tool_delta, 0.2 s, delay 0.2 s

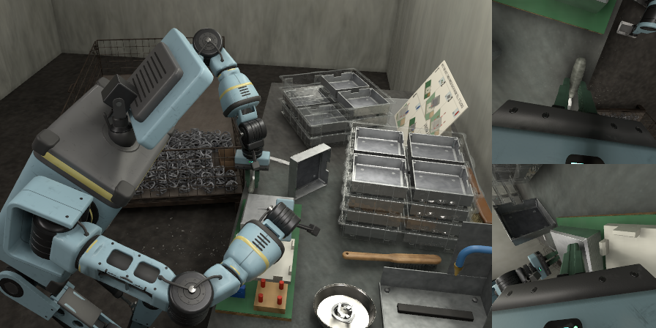R 118 923 1126, 12 62 78, -9 79 -61, 0. L 26 974 1379, 1 100 4, -99 0 13, 17. Base. Camera 989, 0 54 84, 100 0 0

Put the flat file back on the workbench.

R500503501499500500501 L500500501500501501517 B500500500
